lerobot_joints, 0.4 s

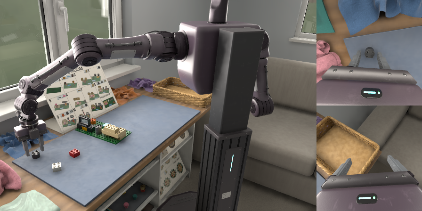R joints -21 4 10 135 -2 -73 12, 450 -314 157, 65 -18 -74, -26 -96 1, 110. L joints 59 98 -107 57 -49 28 -100, 156 761 43, 0 0 -100, 37 -93 -1, 49. Torso joints 727. Base. Camera -902 640 683, 85 -35 -41, -37 -93 3
{"right_j1.pos": -21.4, "right_j2.pos": 3.8, "right_j3.pos": 10.4, "right_j4.pos": 135.0, "right_j5.pos": -1.8, "right_j6.pos": -72.7, "right_j7.pos": 11.6, "right_grip.pos": 100, "left_j1.pos": 59.1, "left_j2.pos": 98.3, "left_j3.pos": -107.4, "left_j4.pos": 56.5, "left_j5.pos": -48.9, "left_j6.pos": 27.7, "left_j7.pos": -100.2, "left_grip.pos": 44, "t1.pos": 727.0, "forward.pos": 0.0, "left.pos": 0.0, "turn_left.pos": 0.0}

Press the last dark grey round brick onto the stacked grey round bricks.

{"right_j1.pos": -21.4, "right_j2.pos": 3.8, "right_j3.pos": 10.4, "right_j4.pos": 135.0, "right_j5.pos": -1.9, "right_j6.pos": -72.7, "right_j7.pos": 11.6, "right_grip.pos": 100, "left_j1.pos": 58.3, "left_j2.pos": 96.5, "left_j3.pos": -109.7, "left_j4.pos": 55.2, "left_j5.pos": -46.1, "left_j6.pos": 29.3, "left_j7.pos": -98.3, "left_grip.pos": 6, "t1.pos": 727.1, "forward.pos": -0.1, "left.pos": -0.2, "turn_left.pos": 0.0}
